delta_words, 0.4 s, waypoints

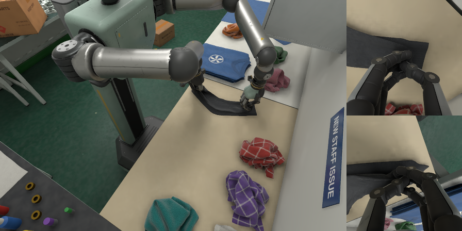R 105 771 749, 15 96 23, -56 -11 82, 0, tips 0 1 141, 23 -5 141, 0 15 149, -23 -6 141. L 359 774 613, 0 100 1, 100 0 -4, 0, tips 0 0 140, 23 5 142, 0 -14 148, -23 4 141. Base. Camera 1592, -4 81 59, 100 4 0

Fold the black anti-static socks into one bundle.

R right 1 down 11 away 6 tipaway 1t500513493i500500501m500478491r500500500 L right 5 down 10 away 4 tipaway 0t500488493i500501499m500519493r500500500 B500500500
